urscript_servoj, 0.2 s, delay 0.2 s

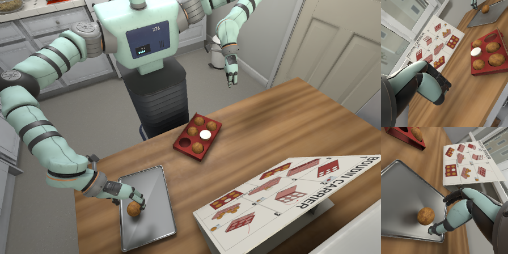R joints 88 69 -91 70 140 -42 -48, 657 -322 81, 19 -9 -98, 56 83 3, 66, tips 13 0 105, 18 78 106, 3 79 106. L joints 118 88 -111 141 61 -58 95, 454 195 163, 13 1 -99, -94 33 -12, 0, tips 17 -37 68, 15 -39 104, 6 -36 62. Torso joints 185. Base. Camera 890 -211 629, -56 27 -78, 49 87 -5
servoj([1.5323, 1.2070, -1.5845, 1.2207, 2.4394, -0.7295, -0.8415]) # right
rq_move(45) # right
set_thumb([0.013, 0.000, 0.105]) # right
set_index([0.018, 0.078, 0.106]) # right
set_middle([0.003, 0.079, 0.106]) # right
servoj([2.0638, 1.5277, -1.9459, 2.4693, 1.0624, -1.0108, 1.6556]) # left
rq_move(255) # left
set_thumb([0.017, -0.037, 0.068]) # left
set_index([0.015, -0.039, 0.104]) # left
set_middle([0.006, -0.036, 0.062]) # left
set_torso([0.185])
set_base([0.000, 0.000, 0.0000])

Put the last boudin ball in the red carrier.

servoj([1.4593, 1.1683, -1.5560, 1.1879, 2.4256, -0.6854, -0.8925]) # right
rq_move(75) # right
set_thumb([0.013, 0.004, 0.105]) # right
set_index([0.018, 0.073, 0.106]) # right
set_middle([0.003, 0.073, 0.106]) # right
set_index([0.015, -0.040, 0.105]) # left
set_middle([0.005, -0.036, 0.063]) # left
set_base([0.000, 0.000, 0.0002])
